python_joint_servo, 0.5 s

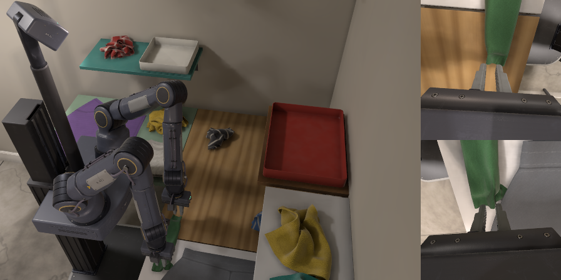R joints -16 52 -35 124 -131 -10 38, 352 -246 806, 0 0 -100, 100 -6 0, 17. L joints -22 63 8 109 -58 30 -11, 366 -11 807, 0 0 -100, -100 6 0, 17. Torso joints 568. Base. Camera 681 -927 2154, -13 70 -70, 99 16 -2
right.servo_j([-0.279, 0.915, -0.613, 2.165, -2.285, -0.169, 0.666])
right.gripper.move(0.017)
left.servo_j([-0.384, 1.107, 0.145, 1.896, -1.009, 0.530, -0.194])
left.gripper.move(0.017)
torso.move(0.568)
base.move(0.000, 0.000, 0.000)

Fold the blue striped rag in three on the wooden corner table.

right.servo_j([-0.532, 0.824, -0.885, 2.172, -2.367, -0.384, 0.763])
right.gripper.move(0.020)
left.servo_j([-0.323, 0.929, 0.225, 1.935, -0.923, 0.649, -0.316])
left.gripper.move(0.020)
